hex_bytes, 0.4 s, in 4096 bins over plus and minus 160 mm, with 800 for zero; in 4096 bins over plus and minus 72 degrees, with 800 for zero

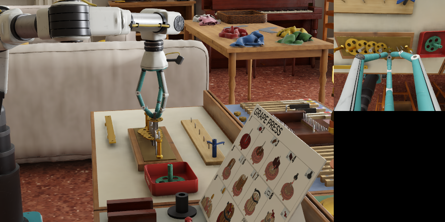R -45 466 1699, 0 100 0, -36 0 -93, 9, tips 0 -11 199, 9 5 200, -10 5 200. Camera 616, 0 26 97, 100 2 0

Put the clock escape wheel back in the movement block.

7F980C865800800800FFF800800800800800800800800800
